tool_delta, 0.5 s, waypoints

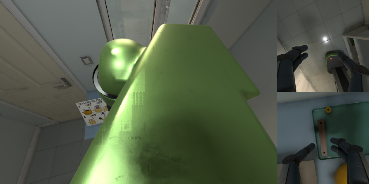R -144 929 626, -4 97 25, 98 -1 21, 40, tips 0 -29 145, 12 28 147, -12 28 146. L -612 822 -285, -10 99 3, 27 0 96, 79, tips 0 49 146, 12 -47 147, -12 -47 147. Base. Head -85 57. Camera 1030, 0 83 55, 100 0 0

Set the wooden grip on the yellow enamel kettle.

R498498519501500499501t500500500i500500500m500500500 L500500500500500500484t500492500i500508500m500508500 B500500500
